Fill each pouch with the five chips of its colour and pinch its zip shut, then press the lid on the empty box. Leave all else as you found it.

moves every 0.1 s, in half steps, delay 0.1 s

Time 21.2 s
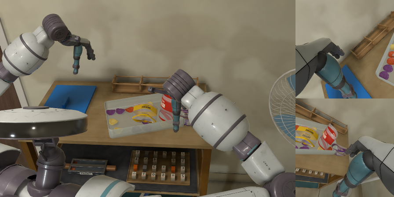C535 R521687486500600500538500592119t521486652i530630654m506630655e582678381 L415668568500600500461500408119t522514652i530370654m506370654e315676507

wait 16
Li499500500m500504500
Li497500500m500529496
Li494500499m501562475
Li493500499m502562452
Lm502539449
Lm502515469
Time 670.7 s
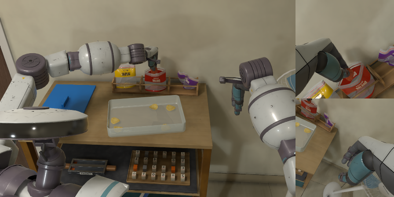C535 R574677486500600500519500598031t522532653i530584655m506583654e584660353 L498694601512593535471537412000t522453653i525435655m509445582e375648517

Li500499500
hold
Lt500501500i500499500
Li500498500
Lt500505500i499495500m500500501
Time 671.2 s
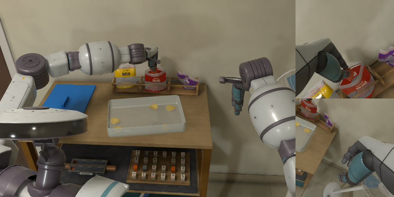C535 R574677486500600500519500598031t522532653i530584655m506583654e584660353 L498694601512593535471537412000t522455653i525433655m509445582e375648517

Lt500508500i499490500m500501505
Lt500510500i498488500m500500507
Lt500511500i498488500m500501506
Lt500511500i498489500m500501504
Lt500511500i499489500m500500503
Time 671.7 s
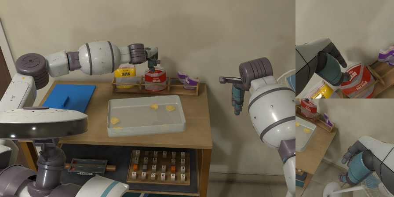C535 R574677486500600500519500598031t522532653i530584655m506583654e584660353 L498694601512593535471537412012t522465653i523421655m509445589e375648517

Lt500512500i499489500m500500503
Li499491500
Lt500504500
hold
Lt500499500
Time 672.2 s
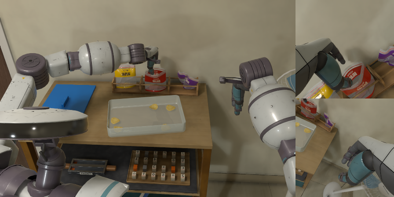C535 R574677486500600500519500598031t522532653i530584655m506583654e584660353 L498694601512593535471537412034t521480653i522405655m509446593e375648517

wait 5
L502490500
L508472500
L513466499496494499500e522478493
L516480500489482502500
L520494501485474503500
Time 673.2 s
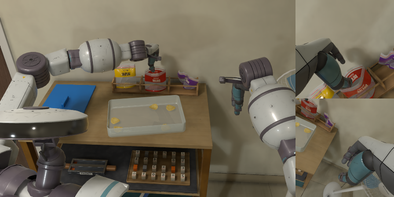C535 R574677486500600500519500598031t522532653i530584655m506583654e584660353 L499690601512593535472536411033t522479653i522405655m509446593e377646516

L522504501483472502500
L524502502483472502500
L524500502485472504500
L527500500485472504500
L527500500485472503500
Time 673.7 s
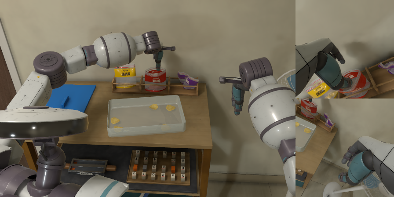C535 R574677486500600500519500598031t522532653i530584655m506583654e584660353 L505690601502598520498520402033t522479653i522405655m509446593e402646511

L519502498489480502500
L508502500496490501500
L500500502
hold
hold
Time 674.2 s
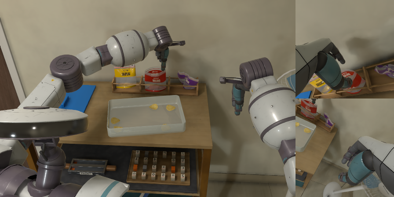C535 R575677486500600500519500598031t522532653i530584655m506583654e584660353 L509690600499599513510513401033t522479653i522405655m509446593e411647508

hold
hold
hold
hold
L500520502498494500500t500501500e513504497
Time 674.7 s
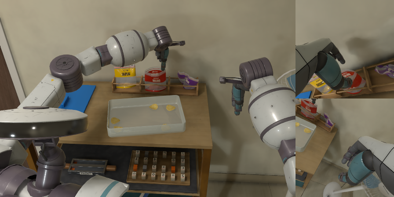C535 R575677486500600500519500598031t522532653i530584655m506583654e584660353 L508690600499599513510513401033t522479653i522405655m509446593e411647508

L499542504494488501500i500499500
L501552502496490501500
L502546500t500501500
L500528500
hold
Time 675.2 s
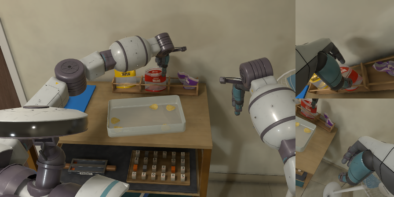C535 R575678486500600500519500598031t522532653i530584655m506583654e584659352 L509700601498599510516511402034t521480653i522404655m509446593e414651508

hold
hold
hold
hold
hold
hold
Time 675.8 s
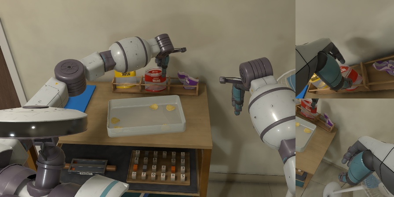C535 R575677486500600500519500598031t522532653i530584655m506583654e584659352 L508700601498599511516511402035t521480653i522404655m509446593e414652508

Lt500496500i500505500
Lt500494500i500507500
Li501507500
Lt500495500i501507500
Lt500496500i501507500
Lt500496500i501507500
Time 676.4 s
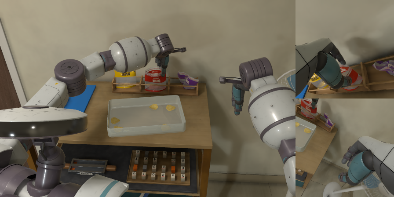C535 R574677486500600500519500598031t522532653i530584655m506583654e584659352 L508700601498599511516511402025t522474653i523412655m509446593e414652508

Lt500496500i501507500
Lt500495500i501507500
Lt499495500i500507500
Lt499495500i500507500
Lt500495500i501507500
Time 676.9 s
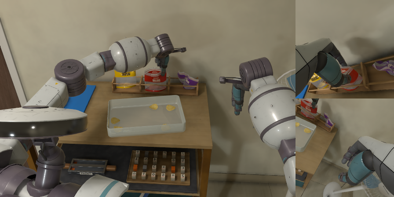C535 R574677486500600500519500598031t522532653i530584655m506583654e584659352 L508700601498599511516511402013t522468654i524423655m509446593e414652508

Lt500494500i501507500
Lt500494500i501507500
Lt500494500i501507499
Lt500494500i501507499
Lt500494500i501505499
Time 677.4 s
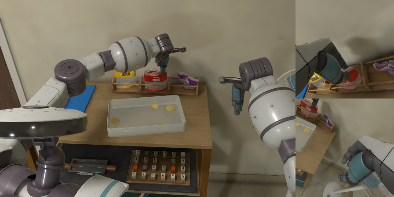C535 R574677486500600500519500598031t522532653i530584655m506583654e584659352 L508700601498599511516511402000t521459654i525434655m509446593e414652508

Lt500494500
Lt500492499
Lt500495498i500503499
Lt501492498i501508498m500500499
Lt501489496i501511496m500501496
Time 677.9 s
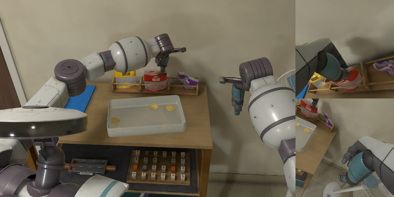C535 R574677486500600500519500598031t522532653i530584655m506583654e584659352 L508700601498599511516511402000t521456654i525434655m509446593e414652508

Lt502487496i502512496
Lt502485496i502512496m500500496
Lm500500496
Lm500500496
Lm500500496
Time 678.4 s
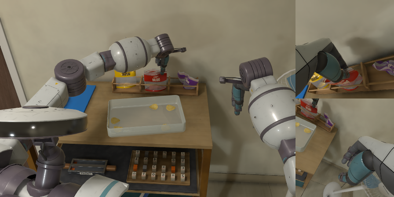C535 R574677486500600500519500598031t522532653i530584655m506583654e584659352 L508700601498599511516511402000t520456654i525436655m509446586e414652508

Lm500500496
Lm500500496
Lm500500497
Lm500499497
hold
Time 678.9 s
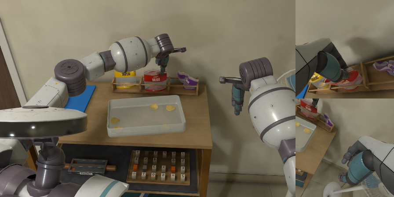C535 R574677486500600500519500598031t522532653i530584655m506583654e584659352 L508700601498599511516511402000t520456654i525436655m509446580e414652508

Lm500498498
hold
hold
hold
hold
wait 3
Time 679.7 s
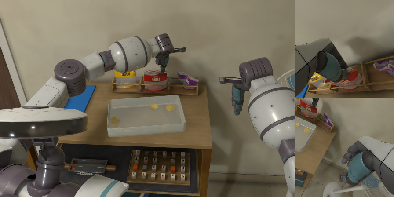C535 R574677486500600500519500598031t522532653i530584655m506583654e584659352 L508700601498599511516511402000t520456654i525436655m509444578e414652508

hold
hold
hold
hold
hold
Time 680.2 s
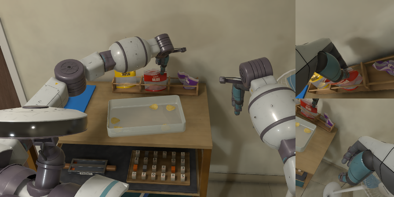C535 R574677486500600500519500598031t522532653i530584655m506583654e584659352 L508700601498599511516511402000t520456654i525436655m509444578e414652508

hold
hold
hold
hold
hold
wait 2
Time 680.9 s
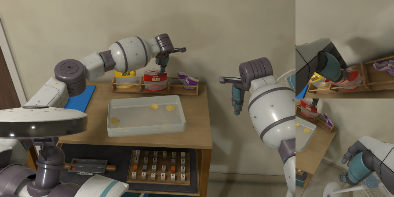C535 R574677486500600500519500598031t522532653i530584655m506583654e584659352 L508700601498599511516511402000t520456654i525436655m509444578e414652508

hold
hold
hold
hold
hold
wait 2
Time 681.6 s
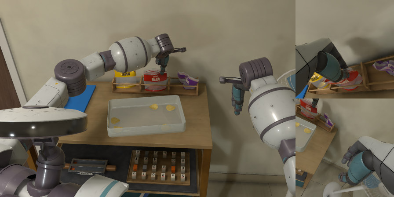C535 R574677486500600500519500598031t522532653i530584655m506583654e584659352 L508700601498599511516511402000t520456654i525436655m509444578e414652508

hold
hold
hold
hold
hold
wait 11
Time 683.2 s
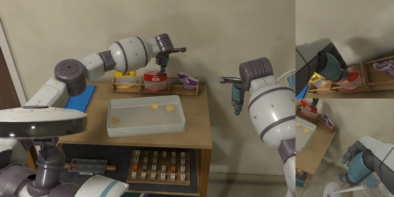C535 R574677486500600500519500598031t522532653i530584655m506583654e584659352 L508700601498599511516511402000t519456654i525436655m509444578e414652508

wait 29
Lt503493498i500503499m500501503
Lt503507499i498483502m500502509
Lt503516499i497476500m500501508
Lt502518499i497475500m500501510
Lt500512500i498482498m500500507
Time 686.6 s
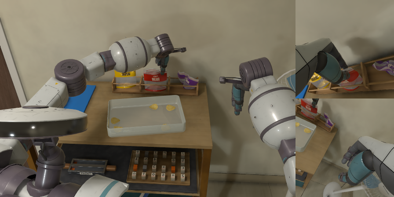C535 R574677486500600500519500598031t522532653i530584655m506583654e584659352 L508700601498599511516511402006t521462653i524425657m509446586e414652508

Li499494499m500500504
Lm500499502
hold
hold
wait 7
L500498500
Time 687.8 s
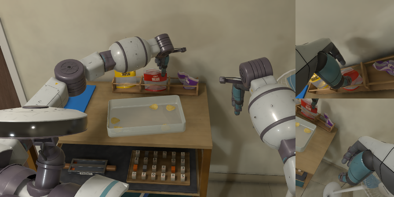C535 R574677486500600500519500598031t522532653i530584655m506583654e584659352 L508700601498599511516511402026t521474653i522410655m509446593e414652508

hold
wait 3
L498500500
L484502496
L472504495
L478504499
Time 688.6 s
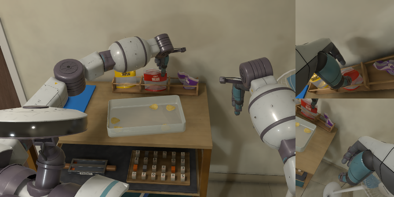C535 R575677486500600500519500598031t522532653i530584655m506583654e584659352 L507700600498599511516511402026t521474653i522410655m509446593e412651508

L492502500498500500500
hold
hold
hold
hold
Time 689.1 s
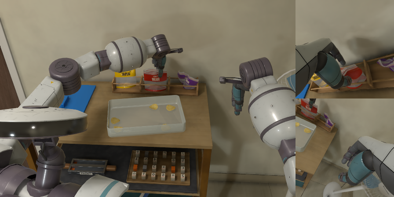C535 R575677486500600500519500598031t522532653i530584655m506583654e584659352 L505701600498599510516510402026t521474653i522410655m509446593e408651510

L498498501
hold
hold
hold
hold
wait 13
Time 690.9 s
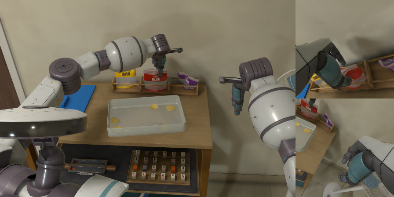C535 R574677486500600500519500598031t522532653i530584655m506583654e584659352 L504701600498599510516510402026t521474653i522410655m509446593e408651510

hold
hold
hold
hold
hold
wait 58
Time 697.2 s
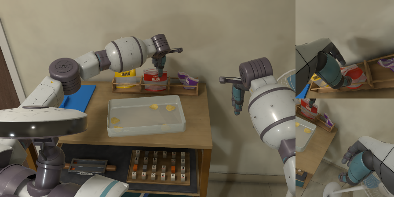C535 R574677486500600500519500598031t522532653i530584655m506583654e584659352 L504701600498599510516510402026t521474653i522410655m509446593e408651510

hold
hold
hold
hold
hold
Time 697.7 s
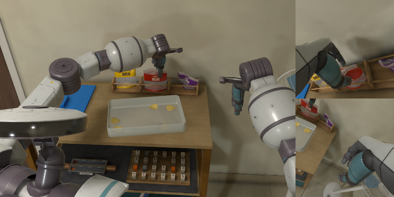C535 R574677486500600500519500598031t522532653i530584655m506583654e584659352 L504701600498599510516510402026t521474653i522410655m509446593e408651510

hold
hold
hold
Lt500499500i500502500
Lt500495500i501505500
